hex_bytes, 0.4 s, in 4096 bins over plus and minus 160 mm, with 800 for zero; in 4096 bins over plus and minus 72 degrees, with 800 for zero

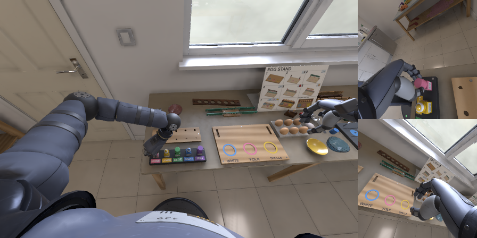R 436 363 251, 0 100 0, 16 0 99, 29, tips 15 25 124, 23 69 125, 6 69 125, -10 40 66, -22 39 59. L -126 630 278, -1 100 1, 85 0 52, 22, tips 15 -27 124, 24 -63 125, 6 -64 125, -10 -42 56, -22 -42 51. Base. Head 9 53. Camera 1504, 0 79 61, 100 0 0

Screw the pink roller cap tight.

800800800800800800B268008008008008008008008008008008008008008008007F87F87F081780336FA6D7FF83D8038007A98018007C1803802817838800815816800800800800800
